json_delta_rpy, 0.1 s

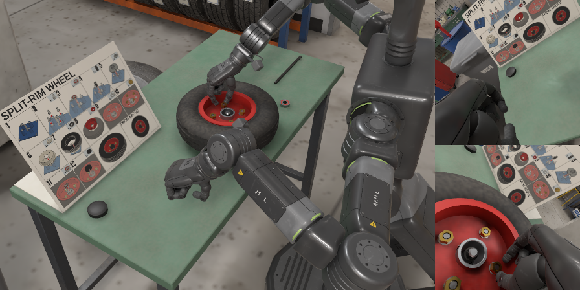R 490 -52 82, 0 0 -100, 82 57 0, 7, tips 15 30 124, 16 60 125, 6 44 74, -10 40 66, -21 39 60. L 372 420 170, 1 0 -100, -100 0 -1, 9, tips 18 -30 106, 18 -65 108, 6 -43 74, -10 -40 66, -22 -39 59. Base. Camera 42 1039 940, 29 -69 -66, -92 -39 0

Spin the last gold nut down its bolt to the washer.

{"right": {"position": {"x": -3.8, "y": 3.8, "z": -0.1}, "grip": 0.07, "index": {"index_x": 1.2, "index_y": 0.5, "index_z": 0.7}}}
